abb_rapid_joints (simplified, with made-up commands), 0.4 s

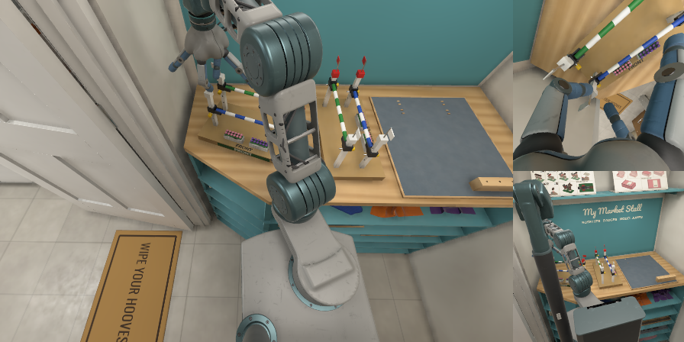R joints -19 -8 19 74 -10 85 -126, 580 259 228, 3 3 -100, -95 30 -2, 34, tips 0 -26 157, 123 0 138, 0 27 158, -123 0 139. Torso joints 578. Base. Camera 7 161 673, 50 -3 -87, -5 -100 0
MoveAbsJ [-19.3,-7.6,18.9,73.7,-10.3,85.0,-125.6], v10, fine, tool0;
g_MoveTo 33.9;
Set_thumb [0.0,-26.2,157.0];
Set_index [123.3,0.0,138.5];
Set_middle [0.0,26.7,157.5];
Set_ring [-123.2,0.0,138.9];
Set_torso [578.2];
Set_base [0.0,0.0,0.0];

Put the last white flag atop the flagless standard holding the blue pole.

MoveAbsJ [-12.1,-8.6,4.3,89.6,-1.6,85.6,-134.6], v300, fine, tool0;
g_MoveTo 34.3;
Set_thumb [0.0,-26.1,157.0];
Set_index [123.5,0.0,138.1];
Set_middle [0.0,26.5,157.5];
Set_ring [-123.3,0.0,138.7];
